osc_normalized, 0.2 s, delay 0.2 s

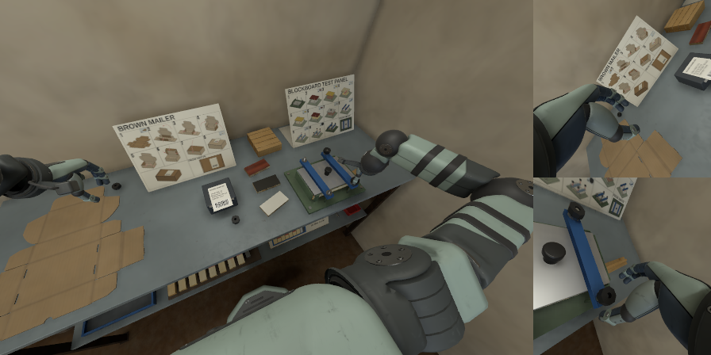R 379 -532 137, -1 0 -100, 49 -87 -1, 64, tips 12 1 104, 20 78 105, 5 78 105, -8 34 55. L 483 242 349, 1 0 -100, -99 17 -1, 36, tips 12 -15 104, 20 -63 105, 6 -63 105, -8 -34 55. Base. Head -23 53. Camera 122 -30 695, 56 -23 -80, -39 -92 0

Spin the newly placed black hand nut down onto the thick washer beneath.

[0.001, 0.000, -0.005, 0.014, -0.004, 0.142, -0.59, 0.000, 0.000, 0.000, 0.000, 0.000, 0.000, 0.000, 0.000, 0.000, 0.000, 0.000, 0.000, 0.000, 0.000, 0.000, 0.000, 0.000, 0.000, 0.12, 0.000, 0.000, 0.000, 0.000, 0.000, 0.000, 0.000, 0.000, 0.000, 0.000, 0.000, 0.000, 0.000, 0.000, 0.000, 0.000, 0.000]
